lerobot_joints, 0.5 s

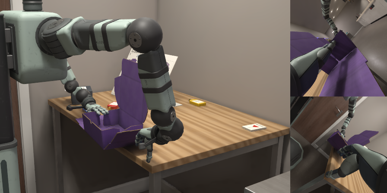R joints 119 67 -15 100 -29 -49 -131, 284 -328 821, 5 38 -92, 12 92 38, 66, tips 12 0 104, 18 79 105, 4 79 105, -11 79 102. L joints 70 50 41 88 -25 -46 -126, 347 142 769, -4 -57 -82, 2 82 -57, 24, tips 48 -87 62, 25 -120 81, 4 -129 86, -15 -122 82. Torso joints 760. Base. Camera -357 -1296 1307, 54 81 -25, 83 -55 1
{"right_j1.pos": 118.6, "right_j2.pos": 67.2, "right_j3.pos": -14.8, "right_j4.pos": 100.0, "right_j5.pos": -28.8, "right_j6.pos": -48.9, "right_j7.pos": -130.6, "right_grip.pos": 82, "right_thumb_x.pos": 12.4, "right_thumb_y.pos": -0.2, "right_thumb_z.pos": 104.4, "right_index_x.pos": 17.7, "right_index_y.pos": 78.6, "right_index_z.pos": 105.3, "right_middle_x.pos": 3.6, "right_middle_y.pos": 78.8, "right_middle_z.pos": 105.3, "right_ring_x.pos": -10.6, "right_ring_y.pos": 79.0, "right_ring_z.pos": 102.2, "left_j1.pos": 70.4, "left_j2.pos": 50.2, "left_j3.pos": 41.3, "left_j4.pos": 87.8, "left_j5.pos": -24.8, "left_j6.pos": -45.6, "left_j7.pos": -125.9, "left_grip.pos": 30, "left_thumb_x.pos": 47.5, "left_thumb_y.pos": -87.3, "left_thumb_z.pos": 61.8, "left_index_x.pos": 24.7, "left_index_y.pos": -119.6, "left_index_z.pos": 81.2, "left_middle_x.pos": 3.5, "left_middle_y.pos": -128.7, "left_middle_z.pos": 85.7, "left_ring_x.pos": -14.7, "left_ring_y.pos": -121.5, "left_ring_z.pos": 81.8, "t1.pos": 760.0, "forward.pos": 0.0, "left.pos": 0.0, "turn_left.pos": 0.0}

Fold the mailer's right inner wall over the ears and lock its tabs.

{"right_j1.pos": 121.0, "right_j2.pos": 63.5, "right_j3.pos": -13.1, "right_j4.pos": 110.6, "right_j5.pos": -25.8, "right_j6.pos": -39.2, "right_j7.pos": -130.9, "right_grip.pos": 82, "right_thumb_x.pos": 12.5, "right_thumb_y.pos": 0.2, "right_thumb_z.pos": 104.5, "right_index_x.pos": 17.9, "right_index_y.pos": 78.0, "right_index_z.pos": 105.2, "right_middle_x.pos": 3.6, "right_middle_y.pos": 78.3, "right_middle_z.pos": 105.3, "right_ring_x.pos": -10.5, "right_ring_y.pos": 79.2, "right_ring_z.pos": 102.2, "left_j1.pos": 71.0, "left_j2.pos": 49.4, "left_j3.pos": 40.7, "left_j4.pos": 87.4, "left_j5.pos": -19.5, "left_j6.pos": -47.6, "left_j7.pos": -117.2, "left_grip.pos": 28, "left_thumb_x.pos": 47.0, "left_thumb_y.pos": -88.0, "left_thumb_z.pos": 62.1, "left_index_x.pos": 31.0, "left_index_y.pos": -115.8, "left_index_z.pos": 83.0, "left_middle_x.pos": 3.5, "left_middle_y.pos": -128.7, "left_middle_z.pos": 85.0, "left_ring_x.pos": -19.1, "left_ring_y.pos": -115.3, "left_ring_z.pos": 87.9, "t1.pos": 760.3, "forward.pos": 0.0, "left.pos": 0.0, "turn_left.pos": 0.0}
